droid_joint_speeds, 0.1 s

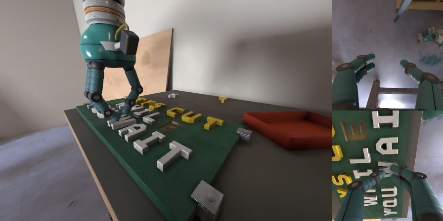R joints 119 6 -70 80 88 -94 -56, 360 200 49, 0 0 -100, -91 41 0, 10, tips 0 -13 144, 12 13 146, -12 14 145. L joints 80 143 -76 98 -58 78 -139, 251 636 153, 0 0 -100, -43 -90 0, 56, tips 0 37 145, 12 -35 147, -12 -36 146. Torso joints 385. Base. Camera 183 31 130, 88 32 -34, 34 -94 0

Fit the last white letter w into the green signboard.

[-0.01, 0.00, -0.01, 0.00, -0.01, 0.01, 0.00, 0.88, 0.000, -0.026, 0.009, 0.000, 0.013, 0.004, 0.000, 0.018, 0.011, 0.00, 0.00, 0.00, 0.00, 0.00, 0.00, 0.00, 0.56, 0.000, 0.000, 0.000, 0.000, 0.000, 0.000, 0.000, 0.000, 0.000, 0.000, 0.000, 0.000, 0.00]
